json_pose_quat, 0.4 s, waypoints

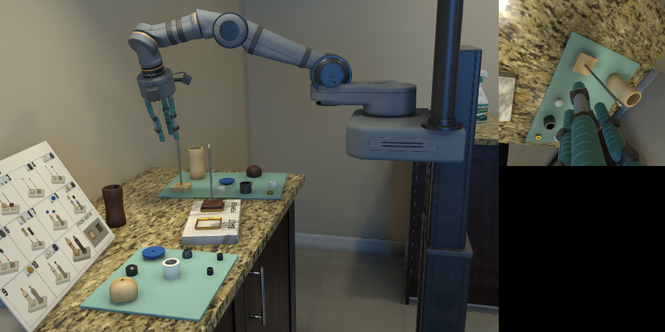R 701 18 215, 0 -32 -95, 97 -23 8, 34. Base. Camera 35 1336 512, 29 -92 -27, -96 -29 -4
{"arm": {"position": [0.701, 0.018, 0.215], "rotation": [0.126, 0.780, 0.606, -0.099], "gripper": 0.034}, "base": [0.000, 0.000, 0.000]}

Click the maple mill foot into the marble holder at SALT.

{"arm": {"position": [0.716, -0.061, 0.231], "rotation": [0.001, 0.817, 0.576, -0.003]}}
